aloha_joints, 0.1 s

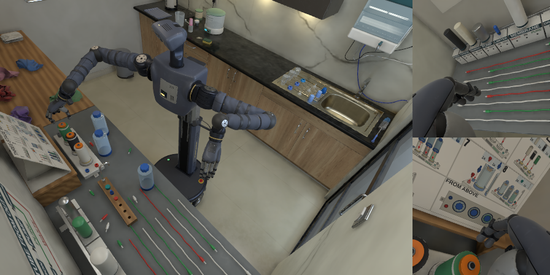R joints 70 79 -77 106 52 -65 63, 535 -457 1080, 0 0 -100, 89 -46 0, 65, tips 15 7 125, 24 86 126, 6 86 126, -10 40 64, -21 38 57. L joints 107 107 -85 137 74 -83 49, 359 429 1211, 0 0 -100, -94 -34 0, 96, tips 15 12 123, 21 -106 124, 4 -106 125, -13 -107 122, -28 -104 102. Torso joints 828. Base. Camera 915 702 2079, -60 -31 -74, -56 82 11
[1.860, 1.866, -1.482, 2.391, 1.293, -1.456, 0.852, 1.00, 0.015, 0.012, 0.123, 0.021, -0.106, 0.124, 0.004, -0.106, 0.125, -0.013, -0.107, 0.122, -0.028, -0.104, 0.102, 1.225, 1.373, -1.343, 1.848, 0.903, -1.138, 1.102, 0.67, 0.015, 0.007, 0.125, 0.024, 0.086, 0.126, 0.006, 0.086, 0.126, -0.010, 0.040, 0.064, -0.021, 0.038, 0.057, 0.828, 0.000, 0.000, 0.000]

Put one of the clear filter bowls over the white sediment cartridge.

[1.860, 1.867, -1.482, 2.391, 1.293, -1.456, 0.852, 1.00, 0.015, 0.012, 0.123, 0.021, -0.106, 0.124, 0.004, -0.106, 0.125, -0.013, -0.107, 0.122, -0.028, -0.104, 0.102, 1.216, 1.398, -1.338, 1.884, 0.960, -1.056, 0.958, 0.67, 0.015, 0.007, 0.125, 0.024, 0.087, 0.126, 0.007, 0.086, 0.126, -0.010, 0.040, 0.065, -0.021, 0.038, 0.058, 0.828, 0.000, 0.000, 0.000]
